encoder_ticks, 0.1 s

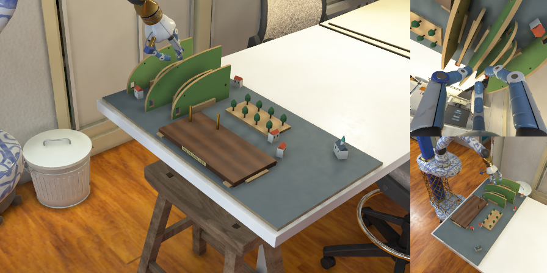R joints 0 35 -4 76 7 39 -98, 721 -20 169, 50 1 -87, -2 100 0, 28, tips 0 -22 147, 19 11 146, -19 11 146. Torso joints 583. Base. Camera -175 -1209 864, 55 63 -55, 77 -64 4
2044,2443,1999,2918,2126,2493,937,28,0,-22,147,19,11,146,-19,11,146,583,0,0,2048

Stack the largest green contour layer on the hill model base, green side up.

2047,2457,2001,2915,2128,2483,934,29,0,-22,147,19,11,147,-19,11,147,583,0,0,2048
